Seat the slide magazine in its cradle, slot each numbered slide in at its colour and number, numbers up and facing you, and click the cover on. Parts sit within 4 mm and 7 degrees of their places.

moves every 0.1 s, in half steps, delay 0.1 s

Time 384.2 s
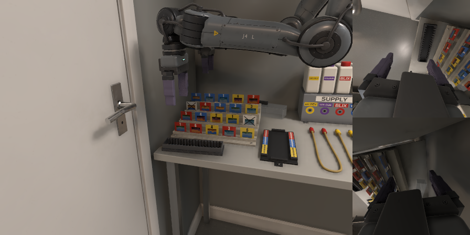C520 R538548545500600500538500592094e615504499 L498548420500600500538500592094e577510382

hold
B499503502
B495511508
B489521515
B484532522
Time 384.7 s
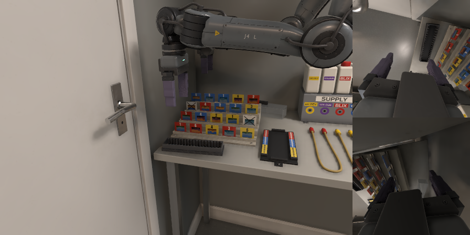C520 R536548540500600500537500593094e614504497 L498548415500600500537500593094e578510379

B480541529
B476547534
B473552537
B471555539
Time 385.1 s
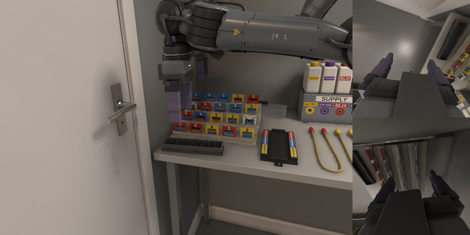C520 R526548509500600500528500596094e609504475 L500548380500600500528500596094e583510355

B470557541
B471556540
B473552538
B475547534
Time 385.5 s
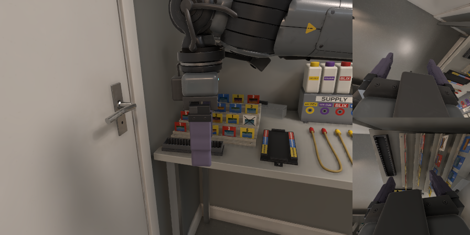C520 R519548465500600500515500599094e605504443 L509548334500600500516500599094e594510320

B479541530
B483534524
B488524517
B494513510
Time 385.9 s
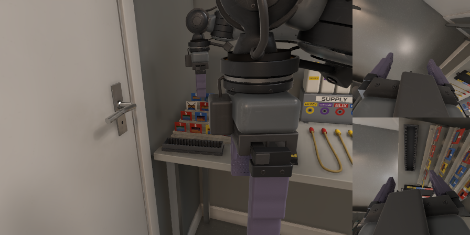C520 R517548435500600500507500600094e605504418 L519548304500600500507500600094e605510295

hold
hold
hold
hold
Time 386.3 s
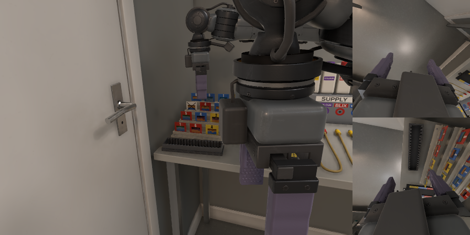C520 R517548432500600500506500600094e605504414 L520548301500600500506500600094e607510291

hold
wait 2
R498498501501498502500
R492494501503494503500
R481490501509488507500
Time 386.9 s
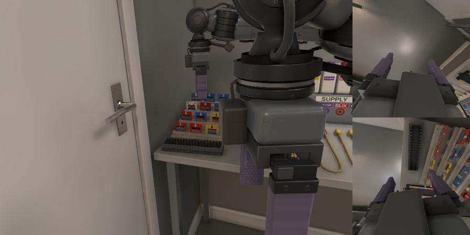C520 R517548432499600500505500600094e605504414 L520548301500600500506500600094e607510291

R468482502515482511500
R460474501519474514500
R453468495522466517500
R445466487527460519500
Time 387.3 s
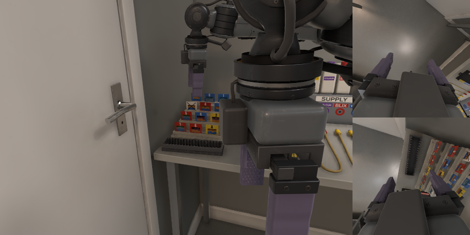C520 R510544432491599510492489599094e604503417 L520548301500600500506500600094e607510291

R441464476530454520500
R441462465532446522500
R444466451534438521500
R451476438535432518500
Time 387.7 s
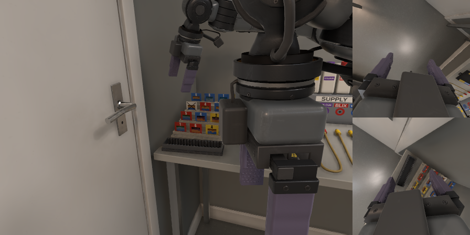C520 R497536427470592525462464585094e603501423 L520548301500600500506500600094e607510291

R461486423536428516500
R470500415537422511500e495480541
R480514413535416507500e490474545
R494530421535414501500e486468546
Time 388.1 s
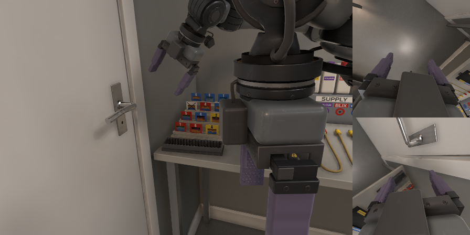C520 R488533411445579526431439540094e602497431 L520548301500600500506500600094e607510291

R512548433536414494500e485464545
R530566451534416488500e486460546
R552582473531420481500e489458548
R571592500529426475500e492458544
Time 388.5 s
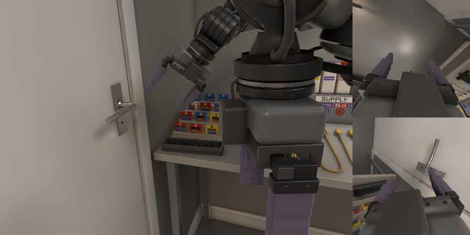C520 R491543396436577507425440473094e598489441 L520548301500600500506500600094e607510291

R587594523527432470500e496458543
R600592544525440464500e497460540
R607584563519450462500e498464538
R608572575517458461500e503466535
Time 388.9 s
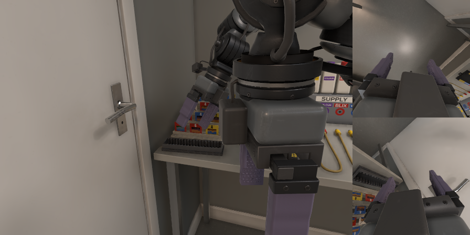C520 R509564400455589496441466426094e597480451 L520548301500600500506500600094e607510291

R605560581513466462500e504468531
R598546577510472466500e502470527
R589532572509478468500e502476521
R575522563507484474500e502480516
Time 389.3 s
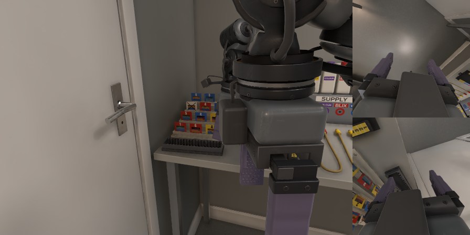C520 R533577417482598496458489410094e598474458 L520548301500600500506500600094e607510291

R561516549504490479500e503484512
R542510535503494486500e501490508
R523504521503496490500
R509500507
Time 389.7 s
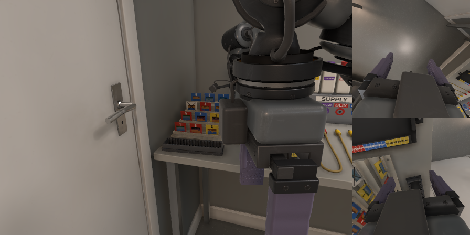C520 R547581428498600499466499406094e599470462 L520548301500600500506500600094e607510291

hold
R500500500
hold
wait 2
B503498500
